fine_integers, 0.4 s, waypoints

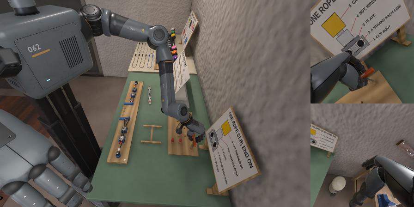R 477 -283 532, 0 0 -100, 100 0 0, 96, tips 17 -13 122, 29 106 123, 6 107 125, -18 107 121. L 645 220 100, 2 1 -100, -92 -40 -2, 13, tips 17 -31 123, 25 -61 125, 6 -61 125, -14 -42 56. Base. Camera 671 -299 794, -34 65 -68, 88 47 2
47717,-28295,53183,-22212,-22208,9,9600,1684,-1270,12194,2906,10596,12349,560,10699,12461,-1797,10678,12108,64483,21962,9954,-26105,17131,-162,1308,1681,-3121,12340,2474,-6074,12464,560,-6085,12466,-1353,-4244,5613,0,0,0

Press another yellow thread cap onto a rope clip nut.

47685,-28315,53190,-22215,-22207,6,9600,1682,-1267,12195,2905,10594,12351,560,10697,12462,-1797,10676,12109,64476,21966,9974,-26217,16948,-164,2629,1679,-2513,12342,2577,-6801,12467,560,-6812,12467,-1351,-3980,6289,-8,65,-8
